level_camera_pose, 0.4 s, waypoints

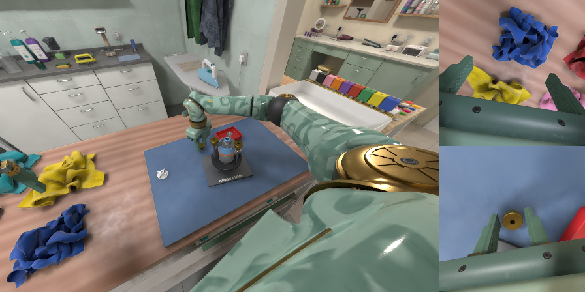R -82 480 468, 0 100 0, 52 0 85, 37. L -461 308 128, 0 100 0, -77 0 -64, 110. Base. Head -40 46. Camera 514, 0 72 70, 100 0 0
R479620367500600500552500585037 L385577282500600500423500436110 B500500500 E500500

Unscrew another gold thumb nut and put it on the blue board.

R480605367500600500582500558037
